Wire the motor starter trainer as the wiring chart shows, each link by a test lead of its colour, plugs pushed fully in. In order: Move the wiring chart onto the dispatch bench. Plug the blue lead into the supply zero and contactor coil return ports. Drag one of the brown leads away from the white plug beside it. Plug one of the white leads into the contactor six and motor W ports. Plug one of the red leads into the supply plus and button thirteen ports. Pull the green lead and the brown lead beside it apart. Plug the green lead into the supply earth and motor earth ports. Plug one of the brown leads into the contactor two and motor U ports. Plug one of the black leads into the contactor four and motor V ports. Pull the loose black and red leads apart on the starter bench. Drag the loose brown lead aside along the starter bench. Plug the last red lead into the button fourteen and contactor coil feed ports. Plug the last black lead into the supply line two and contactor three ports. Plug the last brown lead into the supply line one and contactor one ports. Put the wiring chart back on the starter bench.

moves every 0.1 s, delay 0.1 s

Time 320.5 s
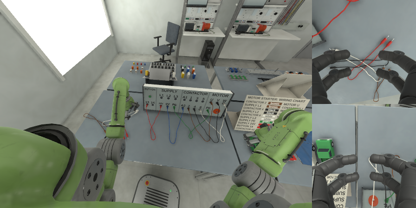C551 R635654300500600500400500506019t518482631i518518630m482518630r482483630e580609253 L452654351500600500455500410046t519531630i518469631m482469631r482531630e455614280 E514550

B439532522
B442531521
B446529520
B452525518
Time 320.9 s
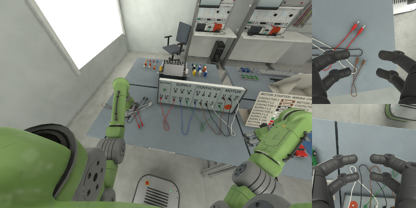C551 R635653300500600500400500506019t518482631i518518630m482518630r482483630e580609254 L452654352500600501455501410046t519531630i518469631m482469631r482531630e455614281 E514550

B459522515
B466518512
B475514509
B484509506
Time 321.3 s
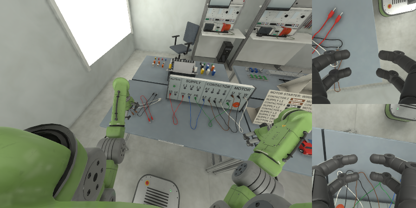C551 R635653301500600500400500506019t518482631i518518630m482518630r482483630e580609254 L453654352501600501455501410046t519531630i518469631m482469631r482531630e454614280 E514550

hold
hold
hold
hold
